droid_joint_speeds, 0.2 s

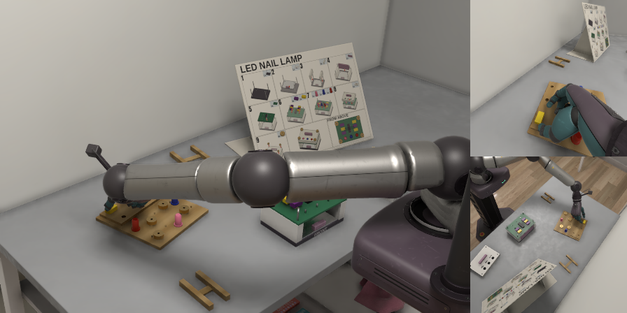R joints -57 89 -60 49 14 48 133, 725 285 52, 57 13 -81, 22 -97 0, 23, tips 15 20 124, 15 73 125, 6 43 74, -10 40 66, -21 39 59. Torso joints 702. Base. Camera -356 961 891, 62 -61 -49, -69 -73 3

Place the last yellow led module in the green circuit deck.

[0.01, 0.00, 0.00, -0.02, 0.00, 0.00, 0.00, 0.76, 0.000, 0.000, 0.000, 0.000, 0.000, 0.000, 0.000, 0.000, 0.000, 0.000, 0.000, 0.000, 0.000, 0.000, 0.000, 0.000, 0.000, 0.000, 0.00]
